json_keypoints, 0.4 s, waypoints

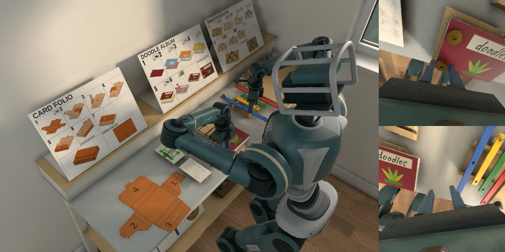R 368 -240 136, 1 0 -100, 51 -86 0, 38. L 324 6 73, -21 -2 -98, 10 -100 -1, 33. Base. Camera -209 847 1156, 48 -54 -69, -74 -67 1
{"right": {"points": [367.1, -240.6, 256.2, 353.1, -215.4, 136.1, 382.5, -265.4, 136.2]}, "left": {"points": [349.0, 7.7, 190.5, 326.4, -20.5, 73.1, 321.1, 32.1, 73.4]}, "base": [0.0, 0.0, 0.000]}

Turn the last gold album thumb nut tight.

{"left": {"points": [329.9, 8.3, 191.1, 335.1, -18.0, 71.2, 310.7, 28.9, 71.5]}, "base": [0.0, 0.1, 0.000]}
